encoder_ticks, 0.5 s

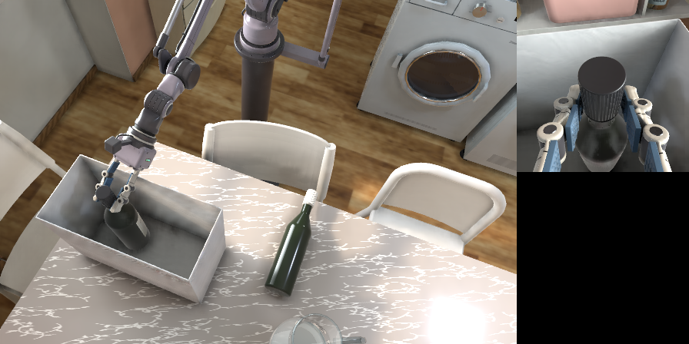R joints 5 34 118 -10 31 -168, 728 -83 272, 84 -16 -51, -19 -98 0, 36. Camera 949 315 1081, -45 -13 -88, -36 93 5
2102,2438,3390,1930,2404,142,36

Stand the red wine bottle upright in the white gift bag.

2103,2435,3392,1930,2404,141,79
